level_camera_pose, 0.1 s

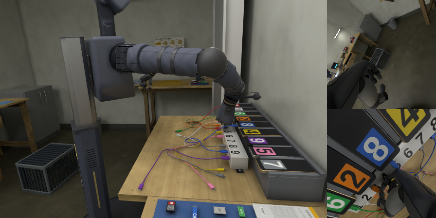R 288 354 978, 1 51 86, -24 84 -49, 0, tips 16 38 107, 19 51 108, 7 45 63, -10 43 56, -22 42 51. L -144 285 1529, -13 98 -15, 74 0 -67, 7, tips 18 -32 107, 18 -62 108, 7 -44 74, -10 -40 66, -21 -39 59. Base. Camera 432, -1 28 96, 100 5 0
R572589495501551586476584451000t500500500i500500500m500500500r500500500l500500500 L464571632487598485574500433007t500500500i500500500m500500500r500500500l500500500 B500500500

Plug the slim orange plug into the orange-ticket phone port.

R573589494501550586476584451000t503514492i503487491m500500501 L464571632487598485574500433006r500500499l500500499
